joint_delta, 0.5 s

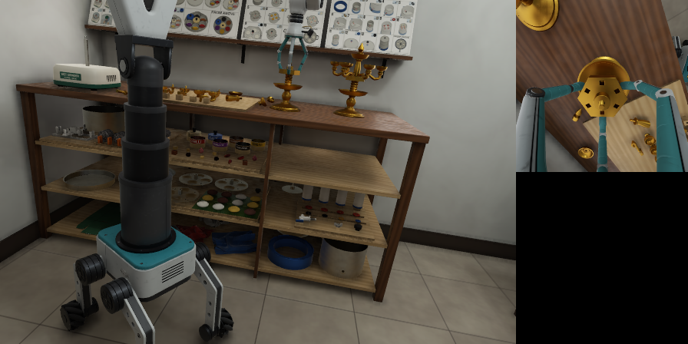R joints 39 140 -100 91 -40 48 49, 10 -759 976, 4 -4 -100, 49 87 -2, 78, tips 0 -44 199, 39 24 199, -39 24 199. Torso joints 372. Base. Camera -877 544 1016, 58 -75 -33, -76 -64 10

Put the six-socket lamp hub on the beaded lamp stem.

R501499499498501502498520t500488501i509504500m489505500 B500500500
